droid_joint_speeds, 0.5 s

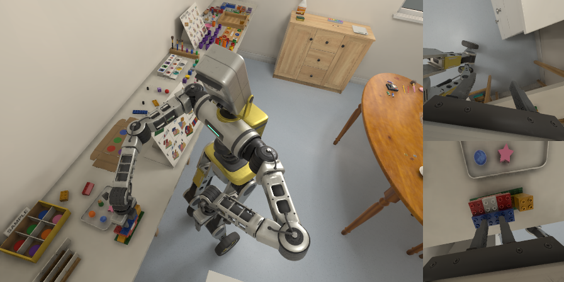R joints 75 3 -87 55 -104 83 106, 527 -2 878, 0 0 -100, -80 -60 0, 25. L joints 96 64 -110 141 81 -79 -9, 279 210 947, 0 0 -100, 100 7 0, 74. Torso joints 452. Base. Camera 588 495 1892, -47 -49 -74, -79 61 10

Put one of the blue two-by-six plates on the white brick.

[-0.01, 0.00, 0.00, -0.01, 0.00, -0.01, -0.01, 1.00, 0.00, 0.00, 0.00, 0.00, 0.00, 0.00, 0.00, 0.32, 0.000, 0.000, 0.000, 0.000]
